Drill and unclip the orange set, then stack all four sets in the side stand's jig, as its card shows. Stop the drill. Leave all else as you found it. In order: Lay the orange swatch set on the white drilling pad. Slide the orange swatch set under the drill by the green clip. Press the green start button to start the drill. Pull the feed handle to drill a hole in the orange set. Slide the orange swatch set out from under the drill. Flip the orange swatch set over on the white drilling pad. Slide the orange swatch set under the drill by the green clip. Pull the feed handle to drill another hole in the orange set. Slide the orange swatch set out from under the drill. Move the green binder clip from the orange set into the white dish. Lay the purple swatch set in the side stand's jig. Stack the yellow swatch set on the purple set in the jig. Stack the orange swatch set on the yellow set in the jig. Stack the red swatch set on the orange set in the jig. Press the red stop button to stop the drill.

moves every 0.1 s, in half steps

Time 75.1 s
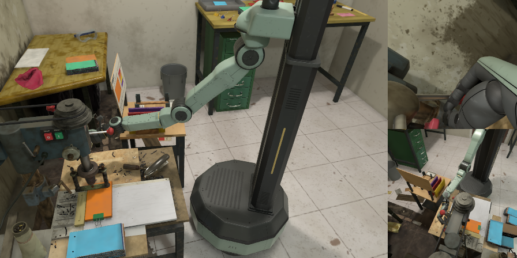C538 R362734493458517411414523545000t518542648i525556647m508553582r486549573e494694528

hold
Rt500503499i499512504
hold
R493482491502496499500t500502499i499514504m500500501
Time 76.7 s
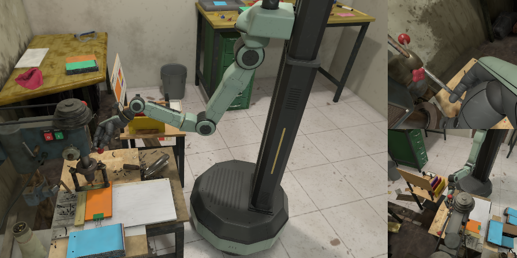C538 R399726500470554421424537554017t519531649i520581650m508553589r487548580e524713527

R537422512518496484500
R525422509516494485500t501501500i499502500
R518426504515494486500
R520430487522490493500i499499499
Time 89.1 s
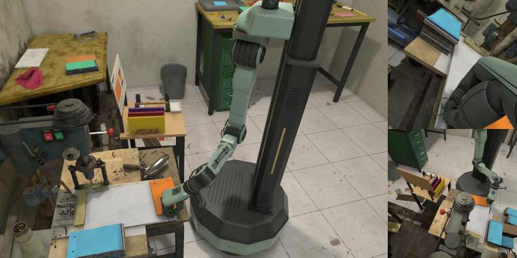C538 R485773437490599500401490492000t519545647i522564650m508554576r486552567e560720521

hold
Ri500500499
Rt501500500i500501500
Rt500497500i499503500
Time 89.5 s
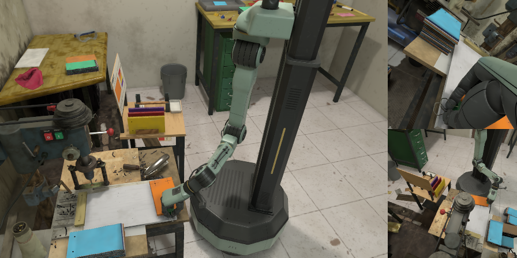C538 R485773437490599500401490492000t519544647i522565649m508554576r486552567e560720521

Rt501492500i499511500m500500502r500498504
Rt501490501i498513501m500501505r500499506
Rt501491501i498511501m500499506r500499506
Rt500497501i499504501m500498509r500499506
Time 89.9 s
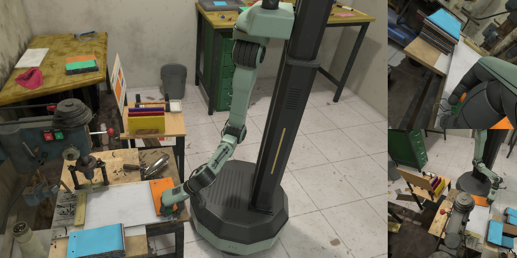C538 R485773437490599500401490492014t520533648i520578650m508553582r487550574e560720521

Rt500501500m500499507r500498505
Rt500503500m500500506r500498505
hold
R500494500
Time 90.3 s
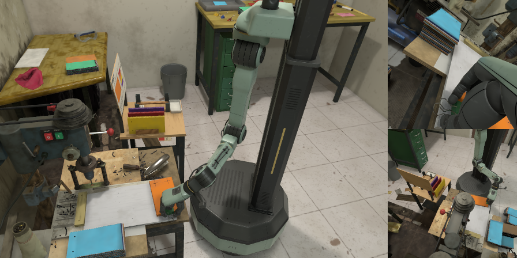C538 R485773437490599500401490492011t520535648i520578650m508553589r487548579e560720521

R500476500i500499500
R500460500
R500460500i500499500
R500470500i500499500
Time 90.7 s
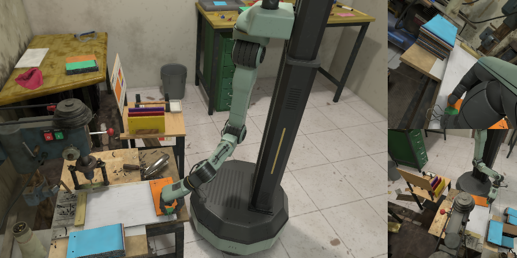C538 R485765437490599499401490492011t519536648i520577650m508553589r487548580e560720520

R500484500
hold
hold
hold
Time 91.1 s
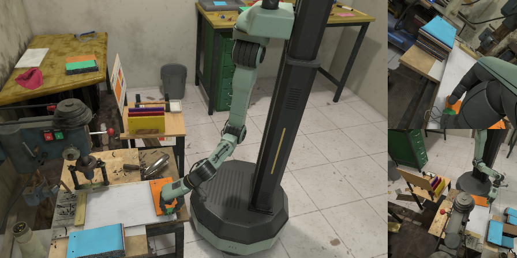C538 R485764437490599500401490492010t520536648i521577650m508553589r487548580e560720520

hold
hold
hold
hold
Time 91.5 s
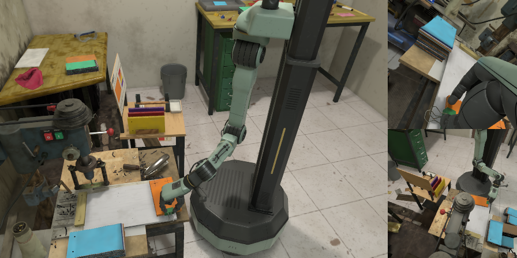C538 R485764437490599500401490492010t520536648i521577650m508553589r487548580e560720520

hold
hold
hold
hold
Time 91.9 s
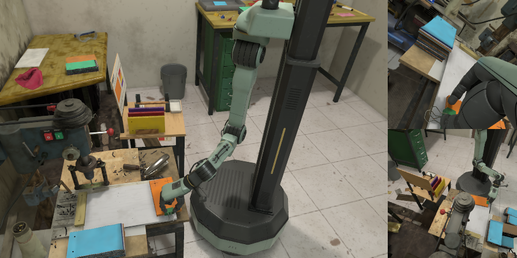C538 R485764437490599500401490492010t520536648i521577650m508553589r487548580e560720520

hold
hold
Rt500496501i500506501m499500504
Rt499482503i501519503m499500520
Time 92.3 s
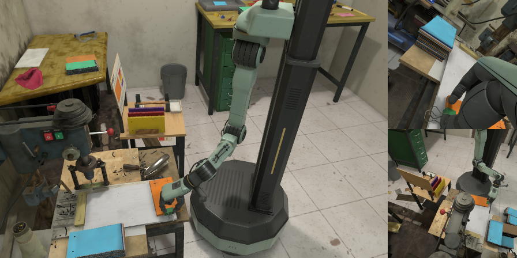C538 R485764437490599500401490492015t519533649i521581651m508552593r487548580e560720520

Rt500467502i504530502m497530549
Rt501463499i507534499m498558553
Rt501471496i508526497m501567533
Rt500483496i506517496m503537509
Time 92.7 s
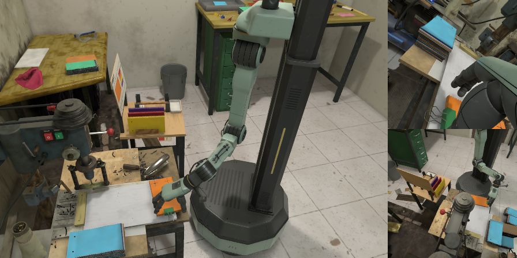C538 R485764437490599500401490492106t520492649i529620651m507614650r487548580e560720520

Rt500492498m502519500
Rm501508500
Ri501503499
hold
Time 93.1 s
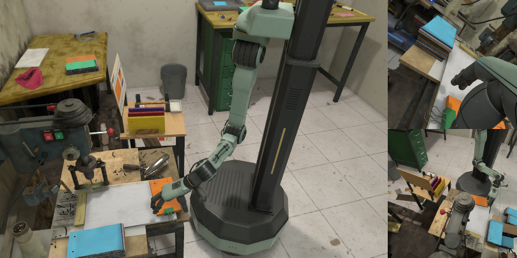C538 R485764437490599500401490492115t520487647i530622650m508625650r487548580e560720520

hold
hold
R513498523497504510500t500508501i500497500m500497500
R528496549499506521500t500511501i500494500m500493500
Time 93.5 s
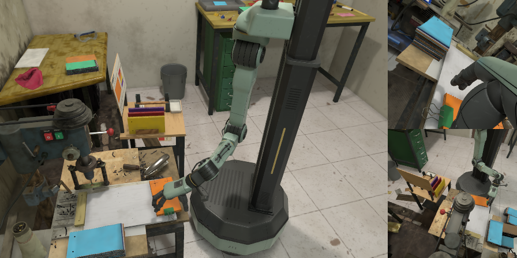C538 R487764441485599499401485494110t520492648i530619651m508624650r487548580e562720523

R536502576500508533500t500512501i500492500m500490500
R537510593499508541500t500511500i500493499m500490500
R534516598497506545500t499511500i500493499m500490500
R527518593498504542500t499511500i500492500m500490500
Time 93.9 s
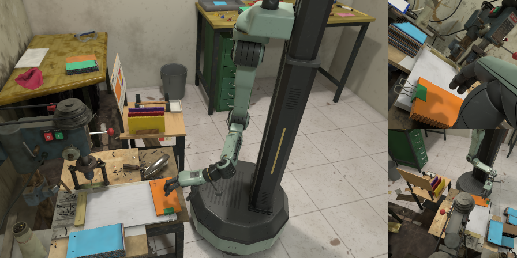C538 R494765460455589500411455499084t519507649i530609650m508610650r487548580e568718545

R519516574497502532500t500511500i500491500m500489500
R511510550497500522500t500511500i500490500m500489500
R504506525500500513500t500509500i500490500m500489500
R502504509t500509500i500490500m500490500
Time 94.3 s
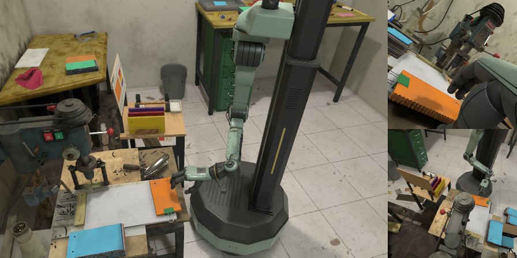C538 R496767469442582499418442500058t519519649i530596650m508596650r487548580e568716556

Rt500508500i500490500m500490500
R500500500t500509500i500490500m500489500
Rt500509500i500490500m500489500
Rt500508500m500494500
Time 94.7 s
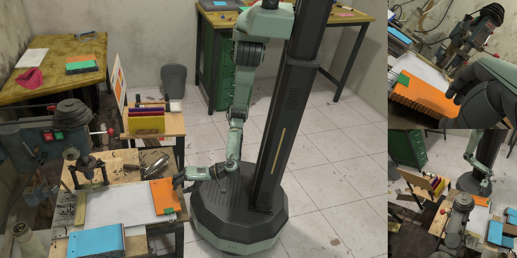C538 R496767469442582500418442500033t519530649i530583651m508582650r487548580e568716556

Rt500503500i500493500m500495500
Ri500497499m500498499
Rt501504499i500496499m500496499r500500499
Rt500502500i500499500m500498500r500501500
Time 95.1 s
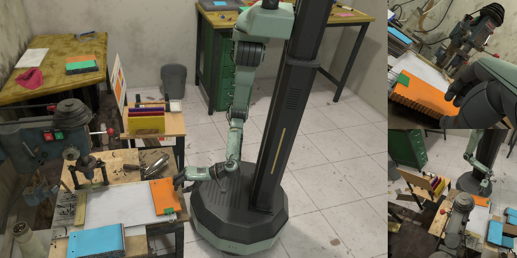C538 R496767469442582500418442500025t520534649i530578650m508578649r487548579e568716556

Rt500503499i500499500m500499500
Rt500507498i500496499m500497499r500500498
Rt500499500i501500500m501500500r500499500
Rt500497501i500501500m500501500
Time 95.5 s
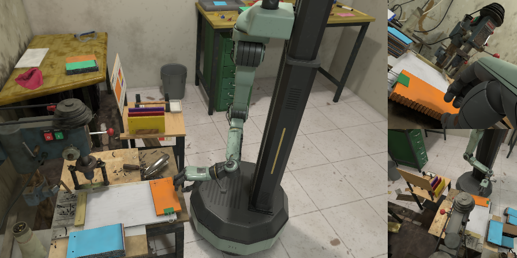C538 R496767469442582500418442500021t520537648i531576650m508577649r487548579e568716556

hold
hold
hold
R500506500499500508500
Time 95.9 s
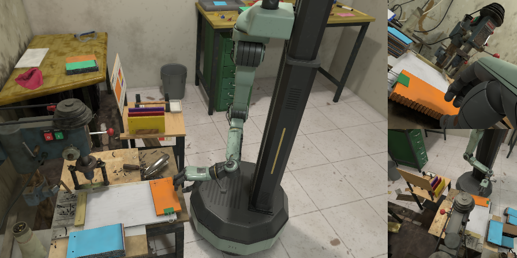C538 R496767469442581500419442500024t519534649i530577650m508578649r487548579e568716556

R499516498499500518500
R498524497501500527500
R498528497500500533500
R498530497500500536500
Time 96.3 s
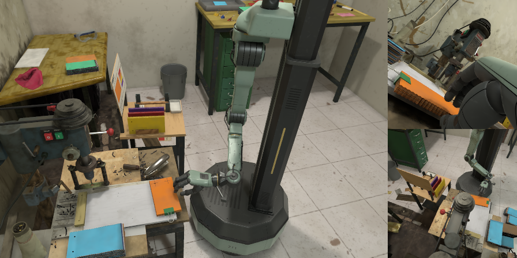C538 R495772469425566500434425500024t519534649i530577650m508578649r487548579e566717551

R496530495499500534500
R492524496498500527500
R488516494500500520500
R482510494500500510500
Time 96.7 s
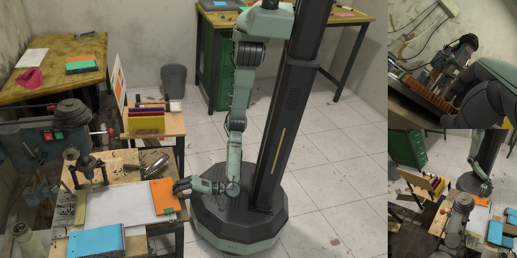C538 R492776468414550500450414500024t519534649i530577650m508578649r487548579e564719540

R478504494500500503500
R479498496500500503500
R486494495501500504500
R492484496500500510500
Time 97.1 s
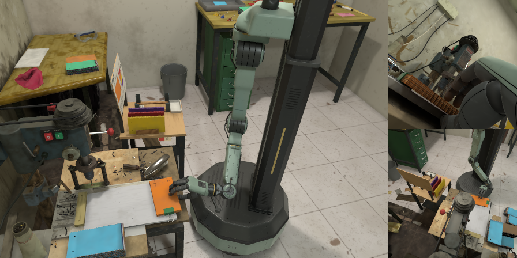C538 R488775467412547500453412500025t519534649i530577650m508578649r487548579e565720537

R498478497499500518500
R500476497499500518500
R499480498498500514500t500501500
R499486498499500508500
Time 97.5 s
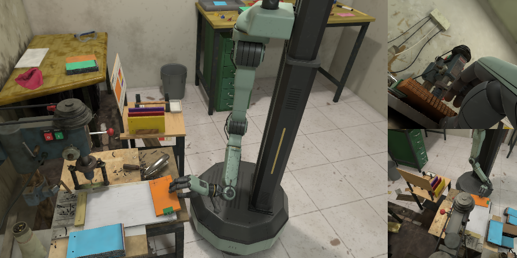C538 R488770466407537499463407500029t519530649i530577650m508578649r487548579e565720534

Rt501505499
Rt501507499
Rt501505499
hold
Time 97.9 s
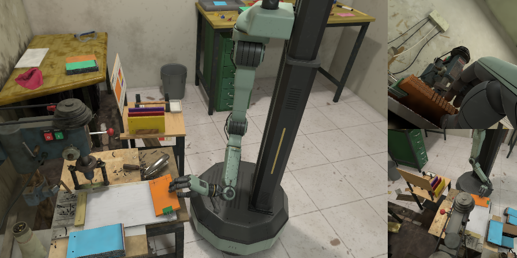C538 R488769466407536499464407500023t519536649i530577650m508578649r487548579e565720534

hold
hold
Rt500499500i500499500m500498500
Ri500496500m500496500
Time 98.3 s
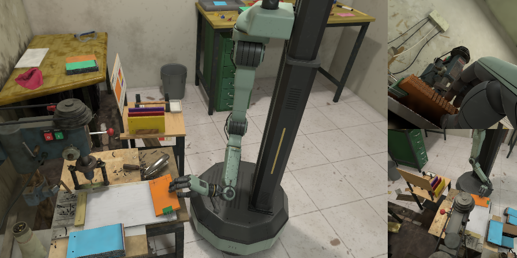C538 R488769466407536499464407500023t519535648i530577650m508577649r487548579e564720534

hold
Ri500496500m500496500
Ri500496500m500496500
Ri500496500m500496500
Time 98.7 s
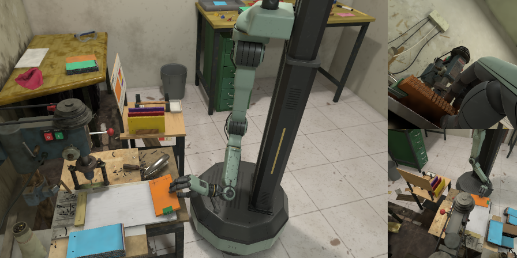C538 R488769466407536499464407500018t519534649i530571650m508572649r487548579e564720534

Ri500496500m500496500
Ri500496500m500496500
Ri500496500m500496500
Ri500496500m500496500
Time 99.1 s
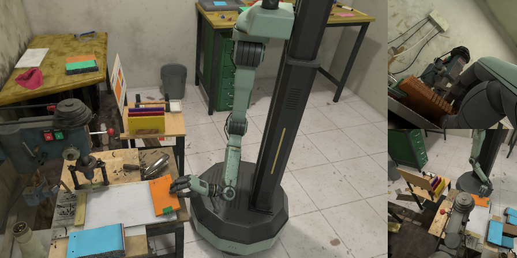C538 R488769466407536499464407500014t519534649i531566650m508567650r487548579e564720534

Ri500495500m500496500
Ri500497500m500501500
Rt501512497i499497498m500497498r500501499
Rt502524493i498493496m499492495r500500497
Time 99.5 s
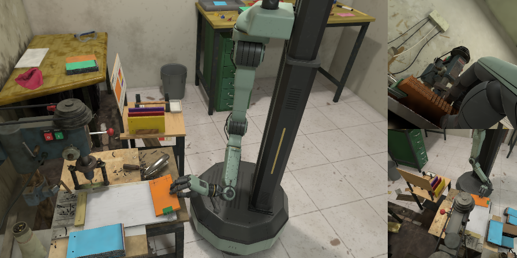C538 R488769466407536499464407500010t519536648i530564650m508566649r487548579e564720534

Rt503532489i497488494m499487493r500500496
Rt503529490
Ri497486494m499486493r500500497
Rr500500497
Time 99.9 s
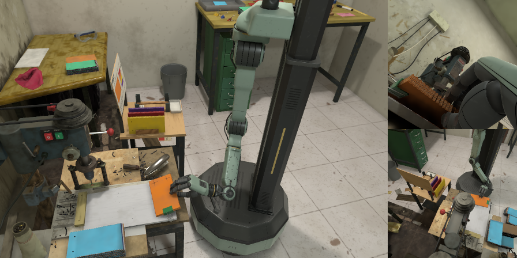C538 R488769466407536499464407500008t519538648i530564649m509565649r487548574e564720534

Rr500500497
Rr500501497
Rr500501497
hold
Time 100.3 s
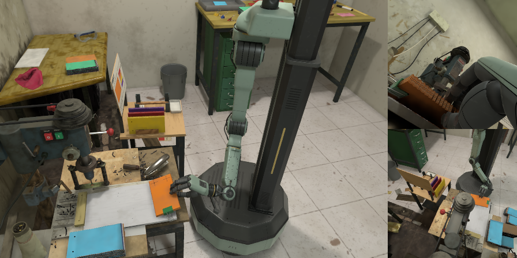C538 R488769466407536499464407500008t519538648i530564649m509565649r487549570e564720534

Rr500501498
hold
hold
Ri497487495r500502499
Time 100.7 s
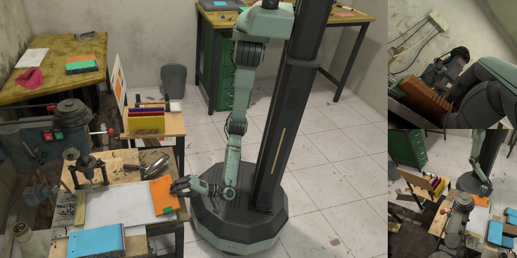C538 R488769466407536499464407500008t519538648i530564649m509565649r487550569e564720534

hold
hold
hold
hold
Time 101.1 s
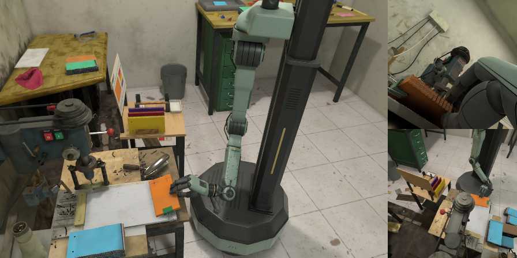C538 R488769466407536499464407500008t519538648i529564650m509565649r487552568e565720534

hold
hold
hold
hold
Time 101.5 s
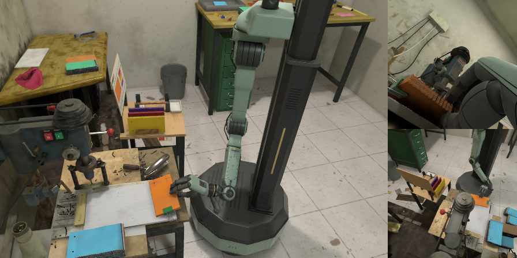C538 R488769466407536499464407500008t519538648i529564650m509565649r487552568e564720534

R501496502
R501478502
R503458500500500497500
R514456499505502486500
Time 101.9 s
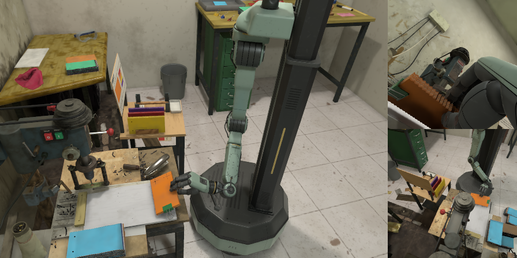C538 R488764466408539500461408499007t519539648i529564650m509566650r487552568e565720538

R529460498508502478500i498486494m498485492r500500499
R535462496509500475500
R536462494509500473500
R539460492513500467500
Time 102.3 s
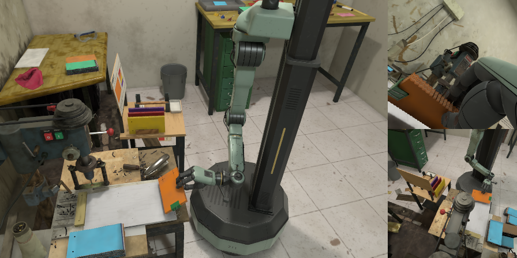C538 R497756465418558504442419493007t519539648i530564650m509566650r487552567e564718549

R541458491516500465500
R541456488517498464500
R536460482522498460500
R527464473528500458500
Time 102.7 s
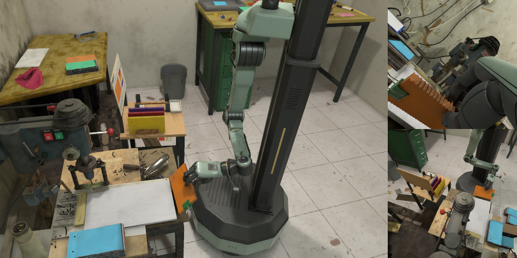C538 R506748462439578513421442482007t519539648i530564650m509566650r487552567e562717551

R518468468532500457500
R504478466537498456500
R493488465541496455500
R482500464545494454500
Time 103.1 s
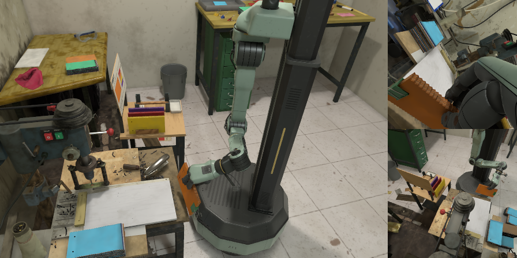C538 R508745455469588537407480469007t519539648i530564650m509566650r487552567e564720533

R472512461549490452500
R465522461547482450500
R461530460544470453500
R461530460541460455500
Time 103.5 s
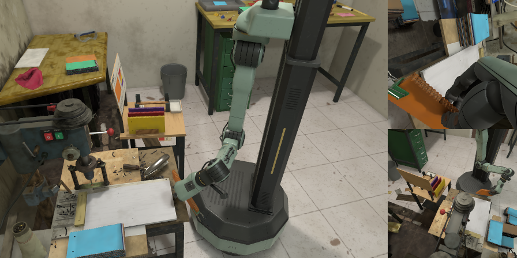C538 R500750448492576564415529455007t519539648i530564650m509566650r487552567e557719508

R461526460538456458500
R464518460536452462500
R466512460536448464500
R466510460535448467500
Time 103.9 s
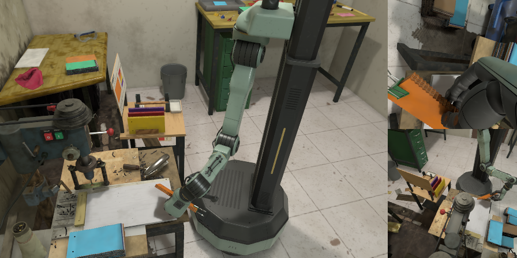C538 R492753440485558580450565444007t519539648i530564650m509566650r487552567e548713491

R466512463535452467500
R467516467534456466500
R467518470531458468500t504526491m498484491
R471520472527460473500
